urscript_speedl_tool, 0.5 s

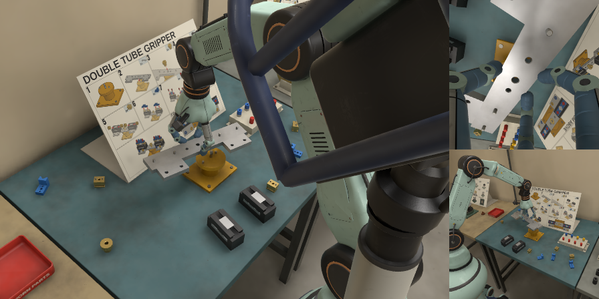R -14 748 813, 1 100 -1, -60 1 80, 43, tips 0 -38 147, 20 16 144, -19 16 144. Base. Camera 889, 6 69 72, 100 -8 0

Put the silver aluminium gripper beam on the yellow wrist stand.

speedl(in_tool([-0.078, 0.053, 0.046, 0.00, 0.00, -0.44]), a=5)
rq_move(204)
set_thumb([0.000, 0.000, 0.000])
set_index([0.003, -0.001, 0.000])
set_middle([-0.004, -0.003, 0.000])
set_base([0.000, 0.000, 0.000])
